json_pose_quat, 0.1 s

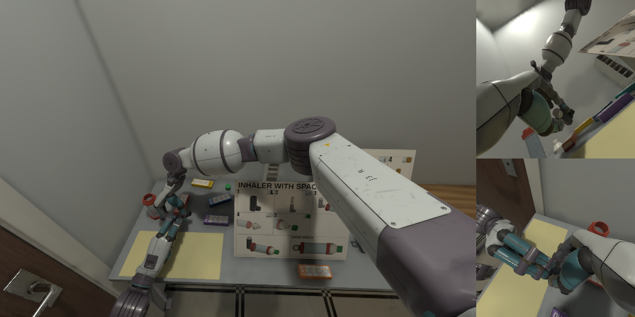R 544 217 82, -37 -36 -86, 2 92 -39, 20, tips 21 34 154, 33 75 154, 9 75 154. L 507 217 91, 92 -15 -35, -31 23 -92, 35, tips 22 -30 153, 34 -86 155, 9 -86 155. Base. Camera 138 -4 737, 76 -3 -65, -5 -100 0
{"right": {"position": [0.544, 0.217, 0.082], "rotation": [0.181, -0.049, -0.963, 0.195], "gripper": 0.020, "thumb": [0.021, 0.034, 0.154], "index": [0.033, 0.075, 0.154], "middle": [0.009, 0.075, 0.154]}, "left": {"position": [0.507, 0.217, 0.091], "rotation": [0.405, -0.474, 0.672, -0.400], "gripper": 0.035, "thumb": [0.022, -0.030, 0.153], "index": [0.034, -0.086, 0.155], "middle": [0.009, -0.086, 0.155]}, "base": [0.000, 0.000, 0.000]}

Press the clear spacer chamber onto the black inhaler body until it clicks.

{"right": {"position": [0.544, 0.217, 0.083], "gripper": 0.006, "thumb": [0.026, 0.075, 0.138], "index": [0.030, 0.056, 0.146], "middle": [0.008, 0.057, 0.145]}, "left": {"position": [0.482, 0.227, 0.100], "rotation": [0.402, -0.485, 0.658, -0.414], "gripper": 0.044, "thumb": [0.022, -0.024, 0.153], "index": [0.034, -0.091, 0.155], "middle": [0.009, -0.091, 0.155]}}
